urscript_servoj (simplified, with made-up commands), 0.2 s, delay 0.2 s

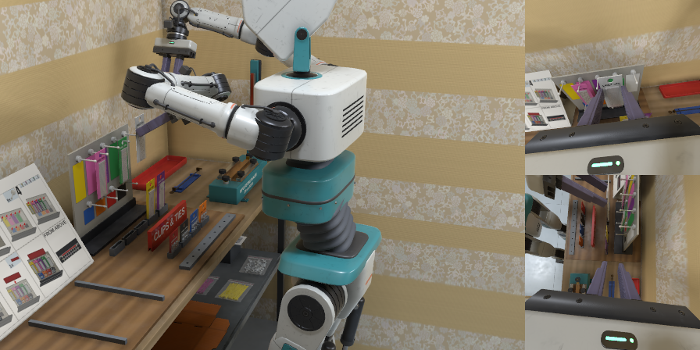R joints 113 26 -103 40 -51 98 -74, 598 -205 1166, -2 41 -91, 100 3 0, 26. L joints 107 11 -99 113 47 -99 109, 532 16 1112, 85 11 -52, 13 -99 0, 41. Torso joints 393. Base. Camera -507 1488 1623, 39 -85 -34, -91 -42 1
right: servoj([1.9717, 0.4580, -1.8006, 0.7066, -0.8867, 1.7112, -1.2830])
right: rq_move(203)
left: servoj([1.8590, 0.1895, -1.7257, 1.9794, 0.8287, -1.7213, 1.9048])
left: rq_move(173)
set_torso([0.393])
set_base([0.000, 0.000, 0.0000])

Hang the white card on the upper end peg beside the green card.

right: servoj([1.9721, 0.4598, -1.8007, 0.7107, -0.8869, 1.7092, -1.2816])
left: servoj([1.7490, -0.0061, -1.7704, 1.7370, 0.7642, -1.6716, 1.9084])
left: rq_move(177)
set_base([0.000, 0.000, 0.0004])
